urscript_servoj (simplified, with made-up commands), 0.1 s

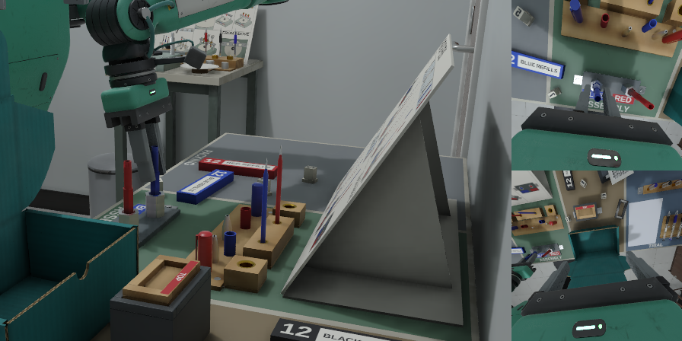R joints 150 70 -123 112 -63 106 -140, 442 -409 1140, 0 0 -100, 0 -100 0, 110. L joints 98 7 -99 120 82 -83 112, 394 -71 894, 21 -1 -98, -4 -100 0, 24. Torso joints 551. Camera 737 -879 1156, -22 93 -28, 97 25 4
right: servoj([2.6252, 1.2180, -2.1466, 1.9489, -1.1047, 1.8488, -2.4470])
right: rq_move(0)
left: servoj([1.7179, 0.1176, -1.7215, 2.0914, 1.4314, -1.4556, 1.9481])
left: rq_move(199)
set_torso([0.551])

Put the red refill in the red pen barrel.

left: servoj([1.7547, 0.1315, -1.6659, 2.0936, 1.4895, -1.4820, 1.9303])
left: rq_move(206)
